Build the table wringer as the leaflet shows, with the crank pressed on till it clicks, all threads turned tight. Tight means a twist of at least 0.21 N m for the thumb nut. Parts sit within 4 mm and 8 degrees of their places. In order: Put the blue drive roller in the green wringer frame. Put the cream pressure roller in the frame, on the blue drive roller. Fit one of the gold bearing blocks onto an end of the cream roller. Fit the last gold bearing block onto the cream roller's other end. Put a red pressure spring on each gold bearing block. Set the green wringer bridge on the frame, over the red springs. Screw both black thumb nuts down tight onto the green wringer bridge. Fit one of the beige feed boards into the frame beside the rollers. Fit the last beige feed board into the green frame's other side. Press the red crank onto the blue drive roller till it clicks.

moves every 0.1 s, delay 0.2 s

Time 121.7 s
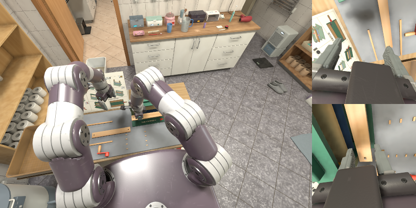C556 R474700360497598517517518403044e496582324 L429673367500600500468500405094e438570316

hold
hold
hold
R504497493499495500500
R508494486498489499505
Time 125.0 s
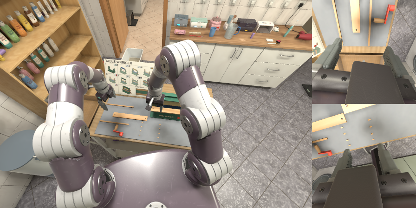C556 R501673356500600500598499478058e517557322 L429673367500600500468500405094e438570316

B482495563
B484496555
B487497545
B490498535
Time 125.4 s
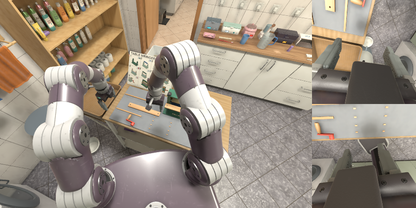C556 R501673356500600500598499478058e517557322 L429673367500600500468500405094e438570316

B494498523
B497499511
B499499507
B500496514
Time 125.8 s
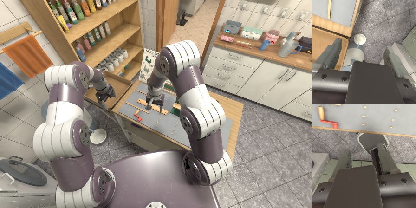C556 R501673356500600500598499478058e517557323 L429673368500600500468500405094e438570317

B500493527
B500490539
B500487549
R501499498 B499484559
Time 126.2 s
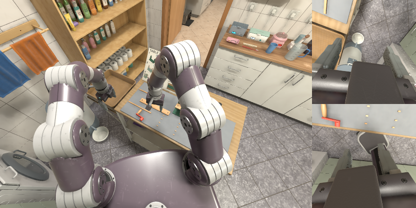C556 R501673356500600499598500478058e517557321 L429674367500600500468500405094e438570315

B499482566
B500481571
B501480574
B500480576
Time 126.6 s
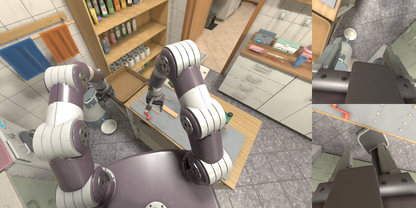C556 R501673356500600499598500478058e517557322 L429673367500600500468500405094e438570316

B500481574
B500482571
B500483565
B500485558
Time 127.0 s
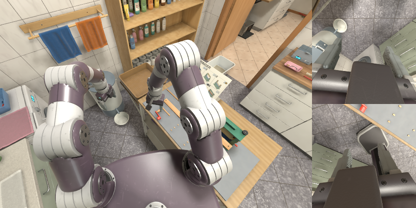C556 R501673356500600499598500478058e516557322 L428673367500600500468500405094e437570316

B500487548
B499490538
B499493527
B500496514
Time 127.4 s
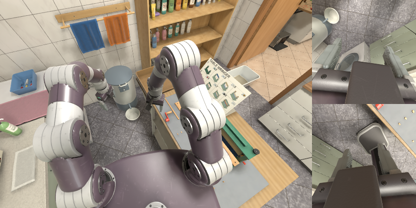C556 R501673356500600499598500478058e516557322 L428673367500600500468500405094e437570316

hold
hold
hold
hold
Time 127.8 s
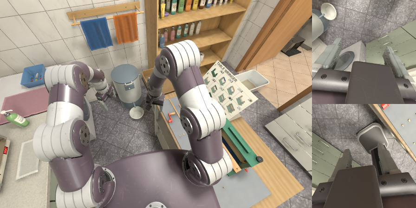C556 R501673356500600499598500478058e516557322 L428673367500600500468500405094e437570316

hold
R509504498500498500500
R519510498500496500500
R532518499500493500500
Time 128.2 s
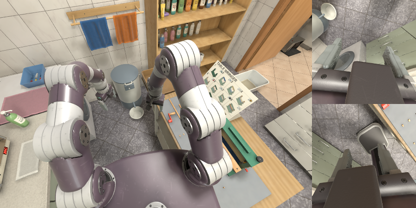C556 R501673356500600499598500478058e517557322 L429673367500600500468500405094e438570316

R543524498500491500500
R551529497501489501500
R554531497501488501500
R556531496501488500500
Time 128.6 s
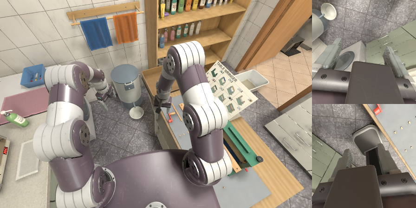C556 R514681355500600499599500488058e523561327 L429673367500600500468500405094e438570316

R556532496501487499500
R556532497501487499500
R556532497501488499500
R556532497501488499500
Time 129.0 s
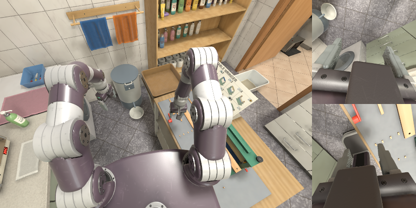C556 R537695354499600500600501507058e538570336 L428673367500600500468500405094e437570316

R555531496501487499500
R552529496501488499500
R547526497500490499500
R535520497500493499500
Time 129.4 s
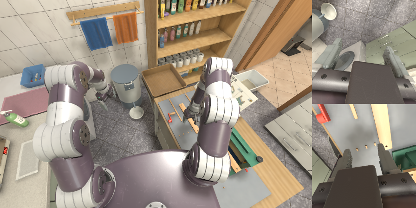C556 R561709353499600500597501525058e558584339 L428673367500600500468500405094e437570316

R522512498501495499500
R511505499
hold
hold
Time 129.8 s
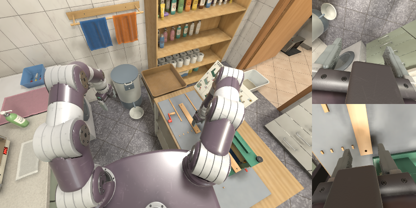C556 R577719352500600500593500537058e570593338 L428673367500600500468500405094e437570316

hold
hold
hold
R499499500
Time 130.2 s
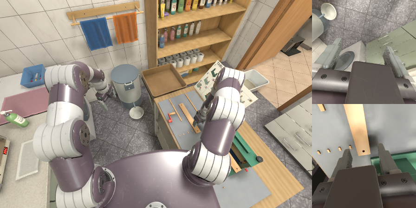C556 R578719352500600500593500537058e572594338 L428673367500600500468500405094e437570316

R498498500
hold
R499499499
hold
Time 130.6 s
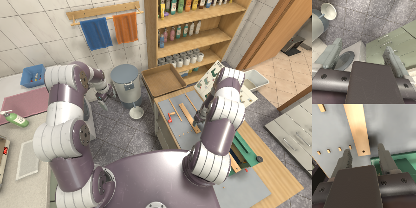C556 R577719352500600500593500537058e571593338 L428673367500600500468500405094e437570316

hold
R496507502
R493515505
R493524504
R495528503500499500500
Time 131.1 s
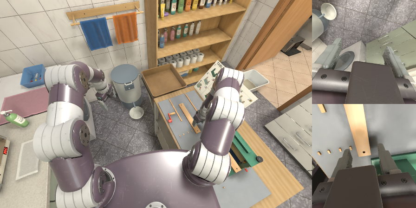C556 R577720353500600500593500537058e571595339 L428673367500600500468500405094e437570316

R497524501
R498516499
R499507498
hold
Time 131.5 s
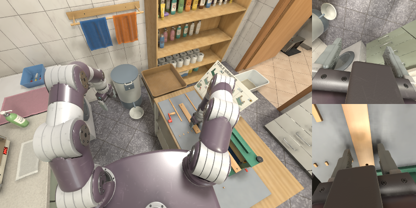C556 R575732355500600500593500538058e569606341 L428673367500600500468500405094e437570315

hold
R500499499500500500460
R500499499500500500460
R499499499500500500460
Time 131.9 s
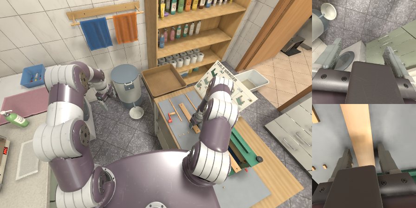C556 R575734355500600500593500538058e569608341 L428673367500600500468500405094e437570316

R499499499500500500490
R500499499500500500490
R500499499500500500490
hold
hold
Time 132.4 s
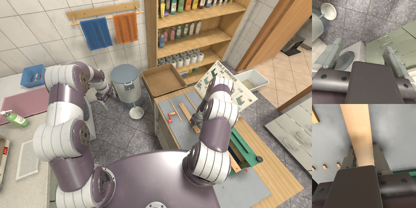C556 R575734355500600500593500538039e569608341 L428673367500600500468500405094e437570316

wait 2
R499489499
R499477499
R499461499
R500448498499500501500
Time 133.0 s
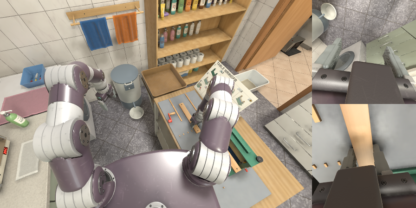C556 R575731355500600500593500538039e569606341 L428673367500600500468500405094e437570315

R500439498
R499435498498500501500
R500434498498500502500
R502435496499500503500
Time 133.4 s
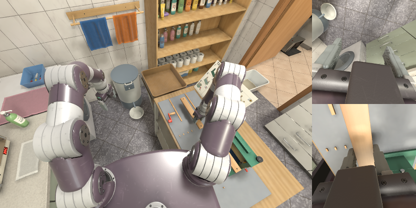C556 R575708354499600499593501538039e568587338 L428673367500600500468500405094e437570316

R510437492499500504500
R519441484499500504500
R530453475499500504500
R540466468498500503500
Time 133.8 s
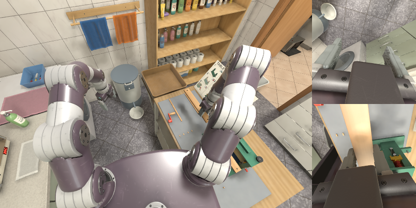C556 R578680352495600498592505538039e567563326 L428673367500600500468500405094e437570316

R548480464498500502500
R551491461499500502500
R552497460499500502500
R553499460499500501500
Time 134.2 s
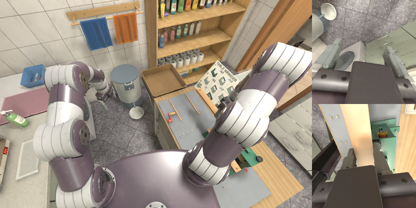C556 R596668338490599497592510538039e574553312 L428673367500600500468500405094e437570316

R552500459499500501500
R552500459498500501500
R552500459498500501500
R551502460499500501500
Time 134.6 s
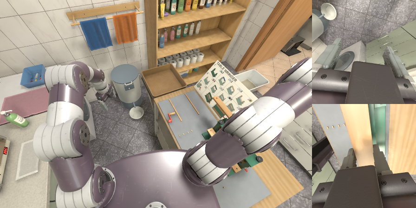C556 R618668321487599496591514538039e587556301 L428673367500600500468500405094e437570316

R546511463499500501500
R540523468499500501500
R527540478499500501500
R514553488499500501500
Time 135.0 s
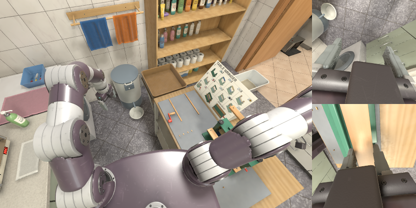C556 R639671305484598494591517538039e600564293 L428673367500600500468500405094e437570316

R505557494499500501500
R499554497
R494540497500500500500
R491524496
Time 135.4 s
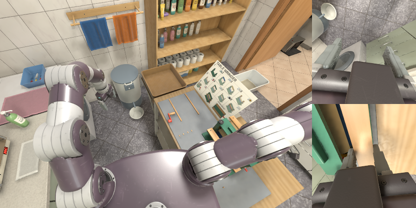C556 R644694300480598492591521537039e611582291 L428673367500600500468500405094e436571316

R493511496
hold
R499499499
hold
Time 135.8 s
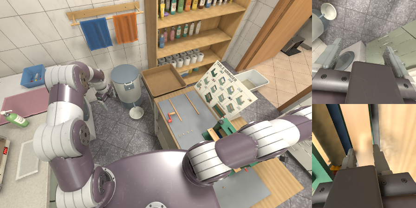C556 R642703299481598492591521537039e614591292 L428673367500600500468500405094e436571316

hold
R496500498
R493502497
R492503496
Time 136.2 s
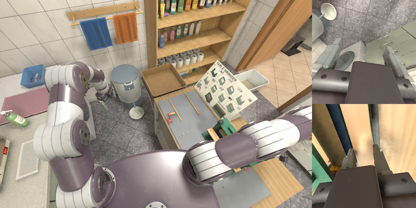C556 R642704299481598492591521537039e614591292 L428673367500600500468500405094e436571316

R493503496500499500500
R495503497
R497503498
R498503499
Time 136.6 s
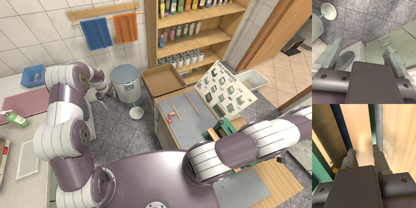C556 R639705298481598492590521538039e614591292 L428673367500600500468500405094e437571316

R499503499
R499504499
R500504499
hold
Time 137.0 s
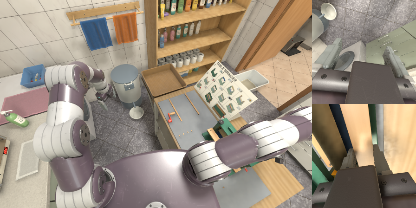C556 R639707298480598492590521537039e614592292 L428673367500600500468500405094e437571316

hold
R500500500501499500510
R500500500501499500505
R500500499
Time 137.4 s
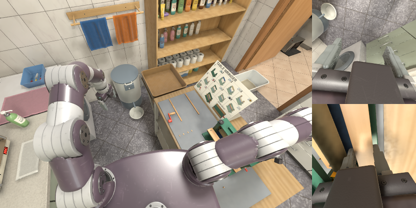C556 R639708298480598492591521537039e614593292 L428673368500600500468500405094e437571316

hold
R499497499
R500492499
R503485500
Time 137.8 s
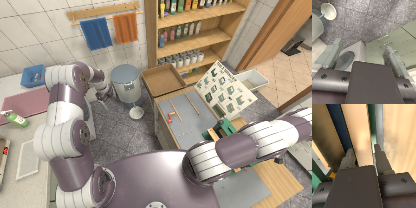C556 R639708298480598492590521538044e614594292 L428673367500600500468500405094e436571316

R506475501
R507467502
R507463503
R507465503
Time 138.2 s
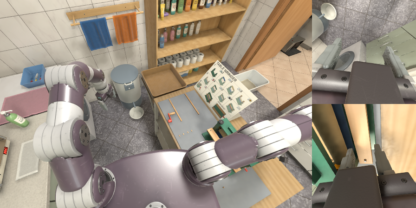C556 R641700299481598493590521538044e613589292 L428673367500600500468500405094e436571316

R506473502
R504482501
R502491500
R500496499
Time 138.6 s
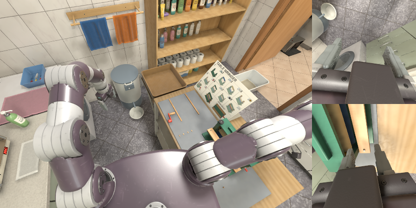C556 R644687301481598493590521538044e611580291 L428673367500600500468500405094e437571316

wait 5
R499499498
hold
hold
hold
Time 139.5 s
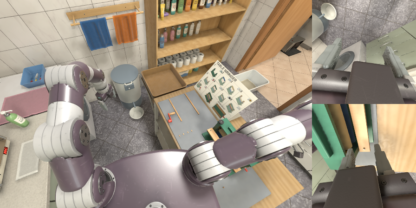C556 R644686301480598493590521538044e610579291 L428673367500600500468500405094e437571316

R498490500501498499503
R496480502503495500508
R488474507505491501500
R478473515507487501507
R464482525509485502500
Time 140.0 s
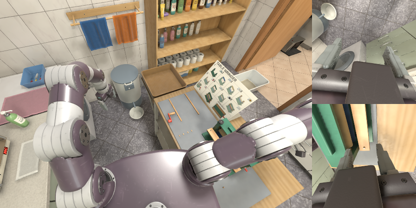C556 R643682301481598494589520541052e608576291 L428673367500600500468500405094e436571316

R453493533509485503506
R448498537509485504500
R446499539509485504507
R446499538509485504500
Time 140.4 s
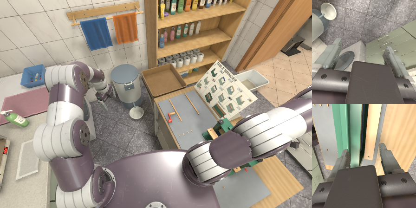C556 R630674312480598501578515561065e600565295 L428673368500600500468500405094e437571317

R446499537509484504506
R445501537509484504500
R444504537508484504504
R445508534507484504500
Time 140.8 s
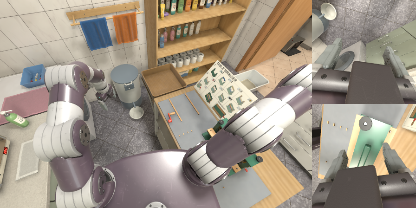C556 R607674329474596508560510579078e590561303 L428673367500600500468500405094e437570316

R445513532506484504504
R446520529505483503500
R447525527504483502500
R448530524503483502500
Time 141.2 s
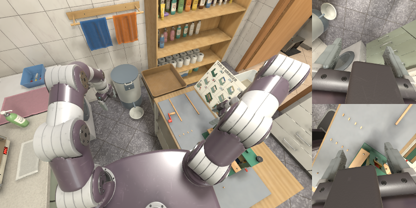C556 R584678345467594509538504592086e581563315 L428673367500600500468500405094e437570316

R450534521502484502504
R451536519502484501500
R452538518501484501500
R452539517501484501500
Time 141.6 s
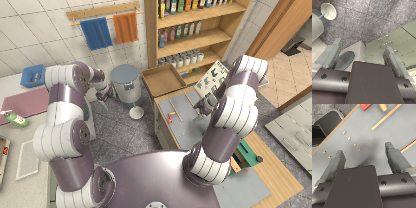C556 R562691357463593503513502599090e570574329 L428673367500600500468500405094e437570316

R453538517501484500503
R456535516501485500500e467537526 Le500502501
R460532514501487500500
R470525510501490500500
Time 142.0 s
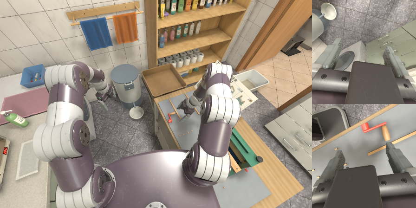C556 R541708365463593494488501599093e557591341 L428673367500600500468500405094e437570316

R481515506501494501500
R491507503501497501500
hold
hold
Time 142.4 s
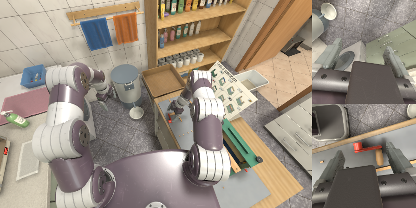C556 R529720370464593489472501596093e547604347 L429674367500600500468500405094e438571315

hold
hold
hold
hold
R500499499
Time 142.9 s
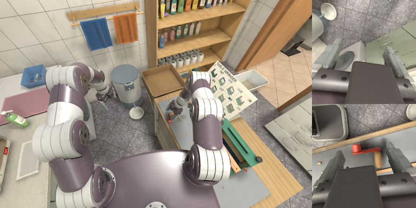C556 R528721371464593489472501596093e546605347 L428674367500600500468500405094e437571315

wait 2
R500507500499500501493
R500516500498500501500
R500522499
R500525500
R499521499
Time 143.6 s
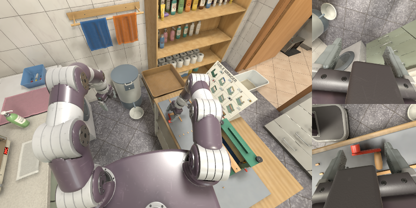C556 R528724371463592487472502596086e547609347 L428674367500600500468500405094e437571316

R499514498
R500506499
R500501499500500500500
hold
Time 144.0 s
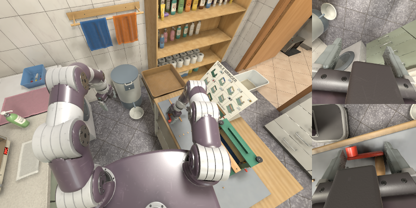C556 R528734371463592487471502596086e547619347 L428674367500600500468500405094e437571315

R500500498500500500460
R500500498500500500460
R500500498499500500460
R500500498499500500490
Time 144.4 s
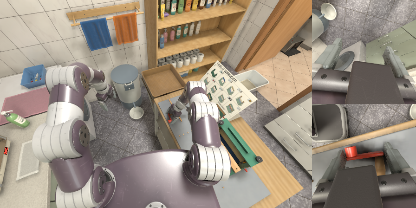C556 R528734371463592487471502596085e547619347 L428674367500600500468500405094e437571316

R500500498500500500490
R500500498500500500490
hold
hold
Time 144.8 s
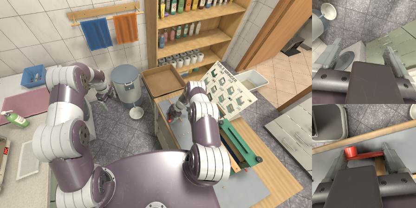C556 R528734371463592487472502596077e547619347 L429674367500600500468500405094e437571316

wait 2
R500491498
R501483496499501500500
R506483489498505499500
R512486478496510499500
R520487465494516498500
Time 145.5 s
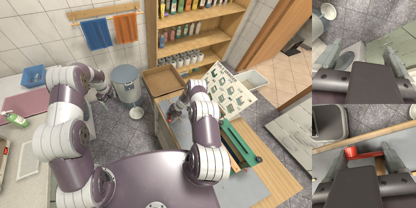C556 R528731370463592487472502596077e547616347 L428674367500600500468500405094e437571315

R526487456492520497500
R529487450491523497500
R531487447490524497500
R531487446490524496500
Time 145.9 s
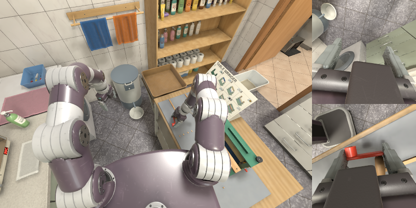C556 R536725357463592488495511599077e554606345 L429674367500600500468500405094e437571315

R531487446490524496500
R531487446490525496500
R531487446490525496500
R530488445490524497500
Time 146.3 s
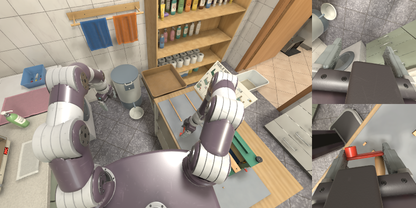C556 R550720334463592490532523592077e569597336 L428674367500600500468500405094e437571316

R530488446490524497500
R530490446492522496500
R530492445494520496500
R530494445496517496500
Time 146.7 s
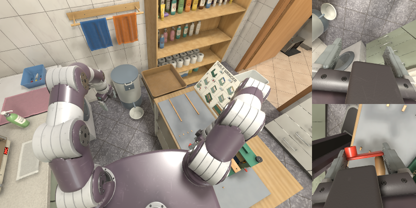C556 R563714311463592491564533569077e588592321 L428674367500600500468500405094e437571316

R530497445498514496500
R530500445501511496500
R529503446503508496500
R529505446505505495500
